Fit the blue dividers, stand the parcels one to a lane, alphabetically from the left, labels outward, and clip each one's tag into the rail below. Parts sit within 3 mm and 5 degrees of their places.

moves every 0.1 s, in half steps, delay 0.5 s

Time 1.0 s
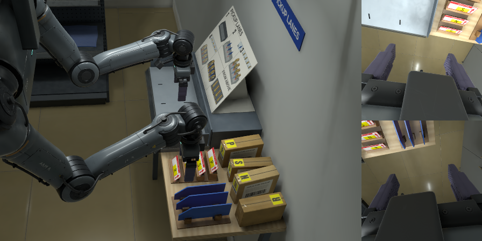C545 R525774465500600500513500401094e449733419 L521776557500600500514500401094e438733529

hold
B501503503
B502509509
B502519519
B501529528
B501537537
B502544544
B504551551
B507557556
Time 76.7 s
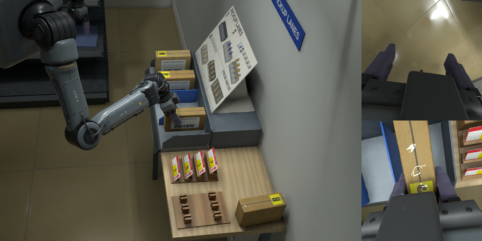C545 R522823565545589506513500401049e442770492 L400817710500600500575500433094e353770636

hold
R500500500
hold
hold
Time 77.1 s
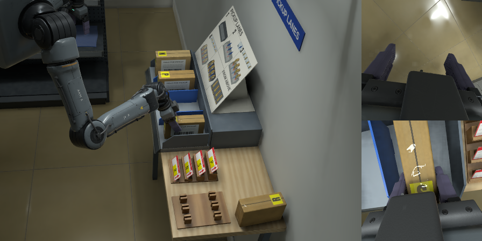C545 R522832565545589506513500401049e446768491 L400817711500600500575500433094e353770636

hold
R500500500500500500522
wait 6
R497486500
R494466500
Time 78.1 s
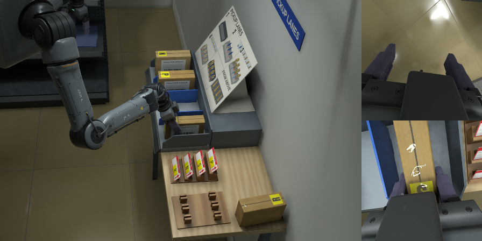C545 R522832565545589506513500401051e446768490 L400817711500600500575500433094e353770636

R492446500
R492430500
R490426499
R490430499
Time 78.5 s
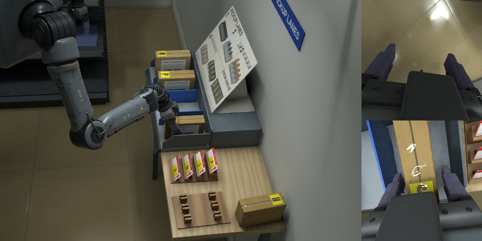C545 R522832565545589506513500401071e446768490 L400817711500600500575500433094e353770636

R493446499
R496462499
R499478499
hold
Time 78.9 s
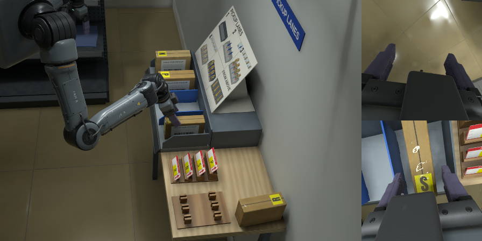C545 R521819565545589506513500401071e440770492 L400817711500600500575500433094e353770636

hold
hold
B498497500
B493489501
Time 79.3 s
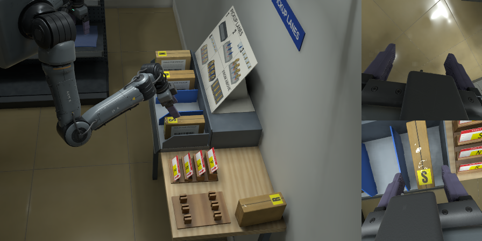C545 R519808565545589506513500401071e432775501 L400817711500600500575500433094e353770636

B488480502
B483472503
B478464503
B474457504
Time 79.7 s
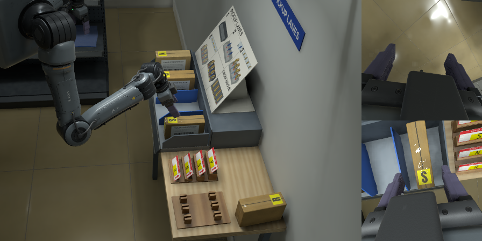C545 R519808565545589506513500401071e431775502 L400817711500600500575500433094e353770636

B470452505
B468448505
B467445505
B466444505
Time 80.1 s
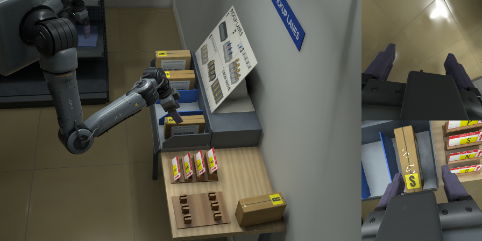C545 R522808555545589506513500401071e434775493 L402817700500600500575500434094e356770627

B466445505
B467446505
B469449505
B471454505
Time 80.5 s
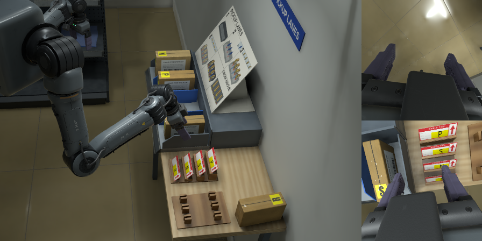C545 R530808532545589507515500401071e442775471 L407817675500600500576500435094e362770603

B475459504
B479466503
B484474502
B489482502
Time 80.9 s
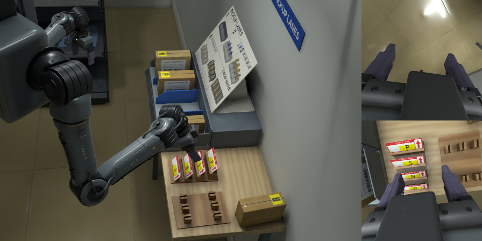C545 R539808507545589507516500401071e452775444 L414817648500600500577500436094e370770576

B494490501
hold
hold
hold
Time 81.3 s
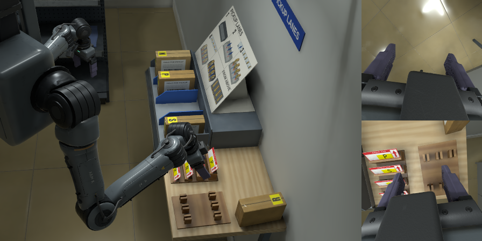C545 R545808489545589508518500402071e460775424 L419817629500600500578500437094e376770555

hold
hold
R513504484500498500506 L500500500
R528508466
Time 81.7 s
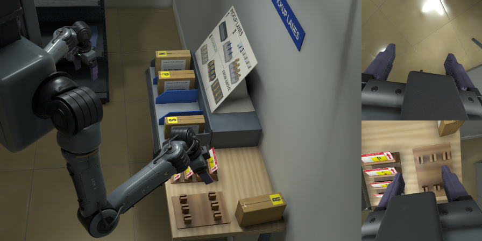C545 R547808486545589508518500402071e462775418 L420817625500600500578500437094e378770549

R548512454500496500500
R566514450500496500500
R580514450500496500500
R587512454500496500500
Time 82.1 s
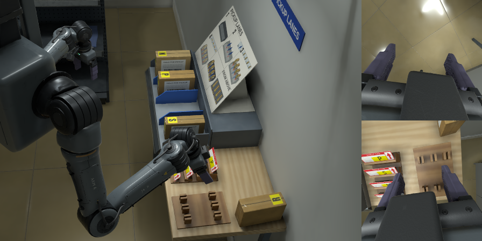C545 R547808486545589508518500402071e462775419 L420817626500600500578500437094e378770549

R586510464
R577508472499498499500e561486498
R558506478499498499500e549486492
R537504485e532490495
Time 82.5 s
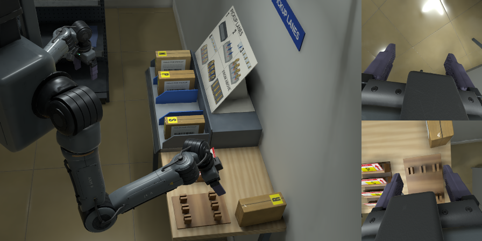C545 R559811475544589510521500402077e461776423 L420817625500600500578500437094e378770549

R517502494
hold
R500500500500500500500
hold
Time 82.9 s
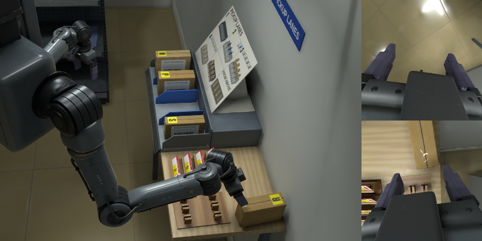C545 R577813468544589510523500403077e473775427 L420817626500600500578500437094e378770549

hold
Re514490480
Re529480459
Re535474450
Re538470450
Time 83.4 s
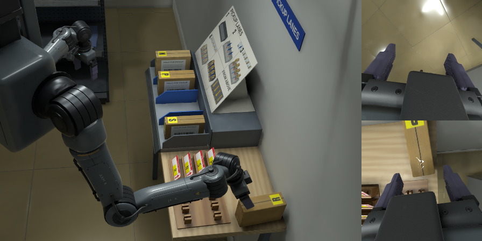C545 R580814466544589511524500403077e477774426 L420817625500600500578500437094e378770549

Re540466450
Re542460451
Re543454453
Re546448453
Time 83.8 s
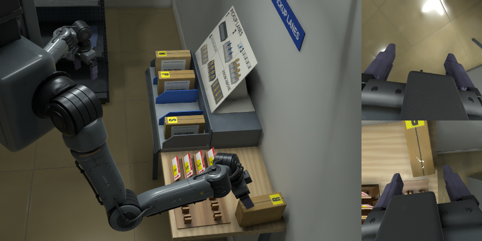C545 R580814466544589510523500403077e480772422 L420817625500600500578500437094e378770549

Re548444457
R500500500e546440461
Re548436465
Re548434471
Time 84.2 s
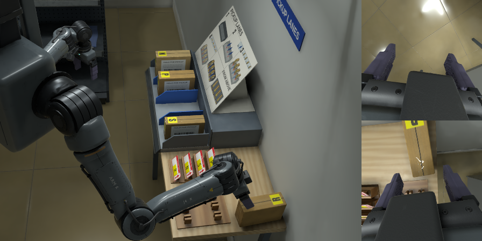C545 R580813466545589510523500403077e489764410 L420817625500600500578500437094e378770549

R500500500e546432478
R500500500e545430485
Re544432492
Re540434497
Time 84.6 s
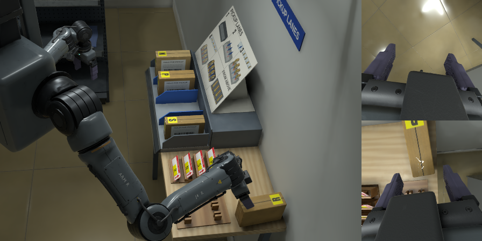C545 R580813467545589510523500403077e499751400 L420817625500600500578500437094e378770549

Re534440502
R500500500e531446508
Re526454508
Re523458508
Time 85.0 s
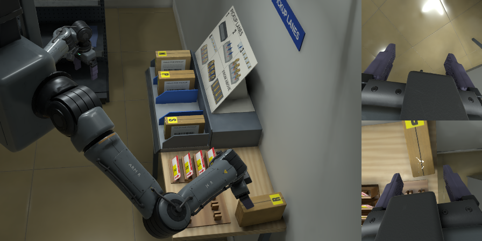C545 R580814467545589510523500403077e510736396 L420817625500600500578500437094e378770549

Re520464511
Re514472508
R499500499e511476508
Re511478508
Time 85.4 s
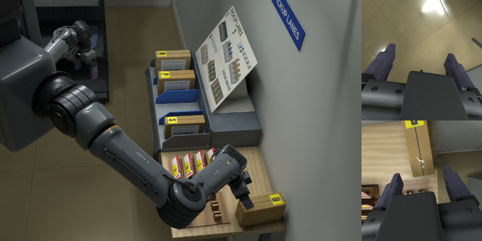C545 R580814467545589510523500403077e518723396 L420817626500600500578500437094e378770549

hold
hold
hold
hold
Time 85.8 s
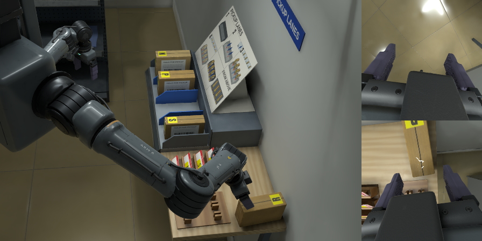C545 R580814467544589511524500403077e522715398 L420817625500600500578500437094e378770549

hold
hold
Re506488506
hold
Re507486507
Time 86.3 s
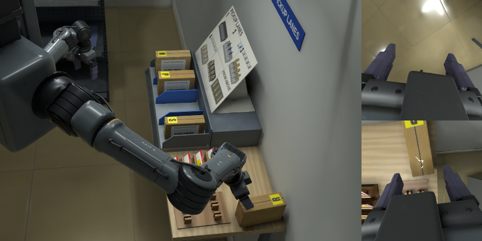C545 R580814467544589511524500403077e523712399 L420817625500600500578500437094e378770549

hold
R501498499e507484507
Re507484507
hold
Re506490508
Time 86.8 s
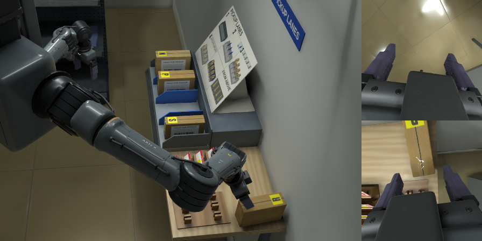C545 R580814467544589511524500403077e524711400 L420817626500600500578500437094e377770549

hold
Re506490508
R499502499
Re506488508
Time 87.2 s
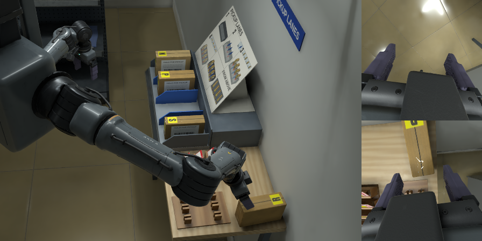C545 R580813467545589511524500403077e525708401 L420817625500600500578500437094e378770549

hold
Re507486510
hold
hold
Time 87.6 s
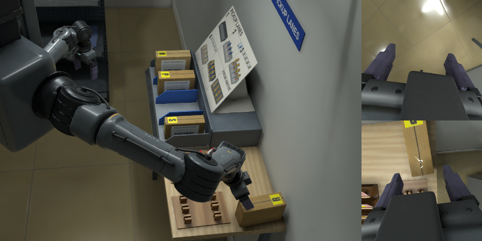C545 R580814467545589511524500403077e527706403 L420817625500600500578500437094e378770549

hold
hold
R500502500500500503500
R504508501499500507500
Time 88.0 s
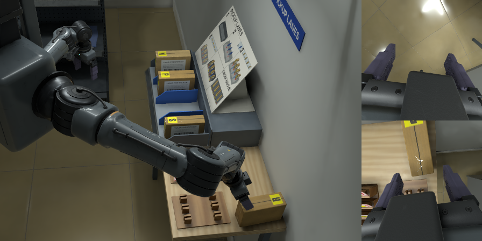C545 R580814467545589511524500403077e528703404 L420817625500600500578500437094e378770549

R509516503496500513500
R513526504493500521500
R516532507493500527500
R518536507492500531500e521514573
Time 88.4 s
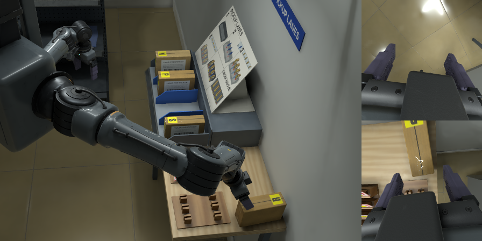C545 R580814467544589511524500403077e528703405 L420817625500600500578500437094e378770549

R518538504492500534500
R521538507493500530500
R520542505493500524500
R518544507495500517500
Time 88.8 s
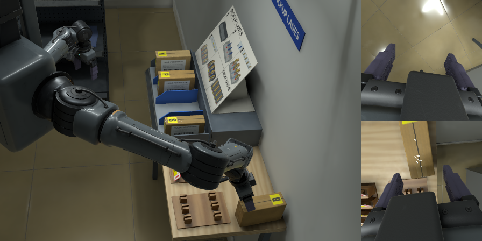C545 R582818467532594508524500403077e530704410 L420817625500600500578500437094e378770549

R518544507497500509500
R517538503
R514530503500500500500
R510516501
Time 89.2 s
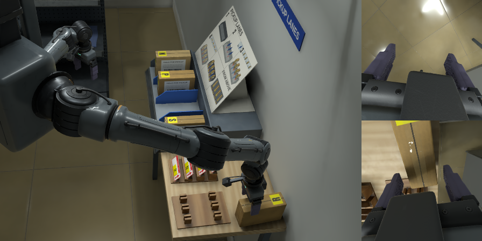C545 R587827469509600502524500403077e534710428 L420817625500600500578500437094e378770549

hold
hold
R501500499500500500460
R500502500500500500460
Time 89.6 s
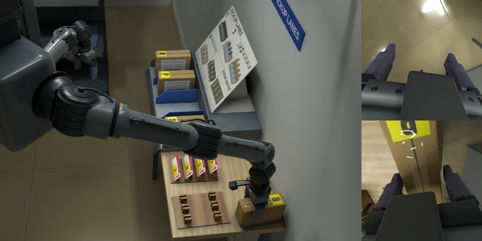C545 R590836470503600501524500403077e532720445 L420817625500600500578500437094e378770549

R500502500500500500460
R500500500500500500460
R500500500500500500490
R500500500500500500490
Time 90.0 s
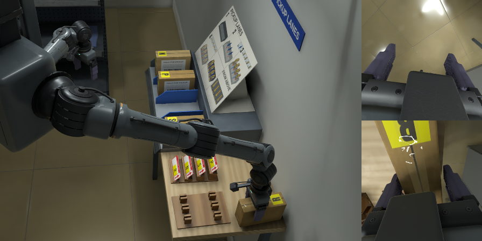C545 R591837470503600501524500403077e531723448 L420817625500600500578500437094e378770549

R500500500500500500490
hold
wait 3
R499480501
R497456500
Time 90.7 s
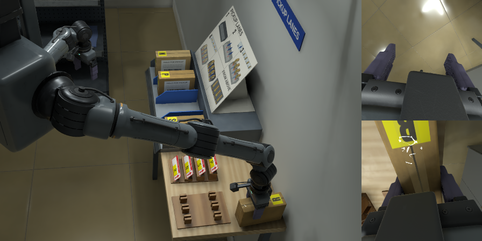C545 R591838470503600501524500403061e531724448 L420817625500600500578500437094e378770549

R501430499
R500410497e519426443
R497400500
R494400503500498500500
R483408512500492500500
R469424523500484500500
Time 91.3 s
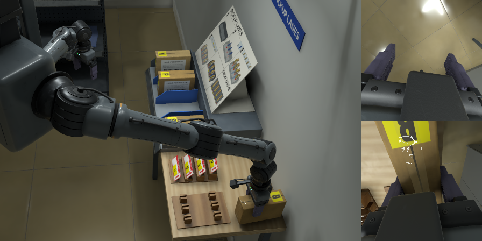C545 R590832470502600501524500403061e532719445 L420817626500600500578500437094e378770549

R450454543500470500500
R431484559501458501500
R423498567501454501500e501490504 Le500502500
R424498566501452499500e503488511
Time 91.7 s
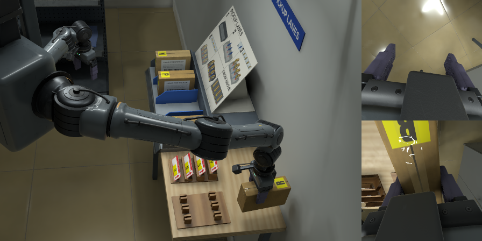C545 R589811470503600501526500403061e535705433 L420817625500600500578500437094e378770549

R427496563501448499500e504492518
R429496559500448500500e503496523
R433496557500446500500e503494528
R436496555501446501500e503494531
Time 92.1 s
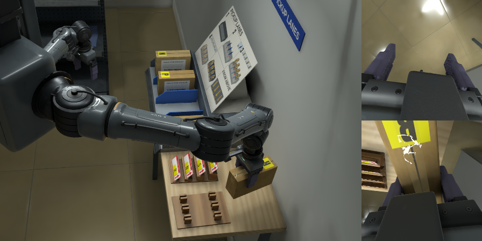C545 R576803480502600501549500413061e535699427 L420817625500600500578500437094e378770549

R440496550501446501500
R444498549501448499500
R448498544501454499500
R454496539503460500500
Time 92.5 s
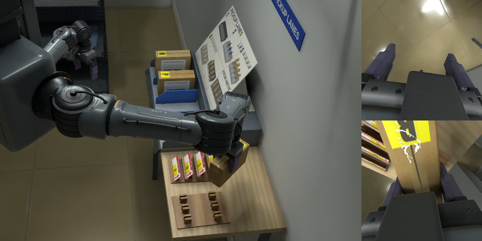C545 R559803494502600502579500439061e536697431 L420817625500600500578500437094e378770549

R466496529501470501500
R479496519500478500500
R490496510
hold
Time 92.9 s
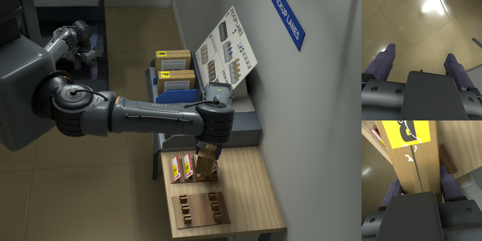C545 R546803505501600503597500476061e536697439 L420817625500600500578500437094e377769549

R501498499503500500500
hold
R501496501
hold
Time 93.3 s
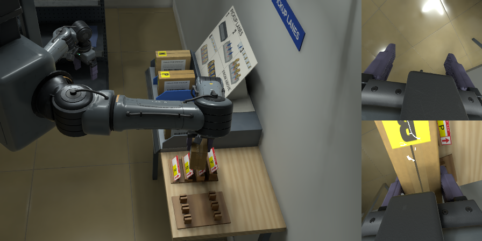C545 R539803511500600503600500498061e536697445 L420817625500600500578500437094e377769549

hold
R501496501
R503496503
hold
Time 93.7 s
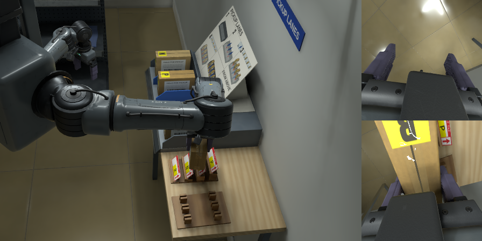C545 R539803510500600503600500498061e536697444 L420817625500600500578500437094e377769549

hold
hold
B502502500
B507508500
B514515500
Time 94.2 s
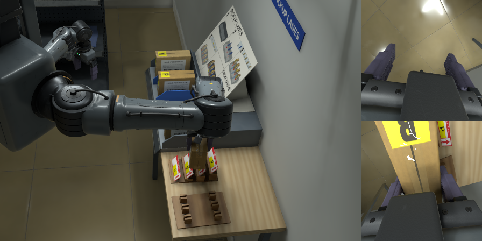C545 R539803511500600503600500498061e536697445 L420817625500600500578500437094e377769549

R499496507 B522523500
Re500492506 B529530500
B534535500
B538540500
B541544500
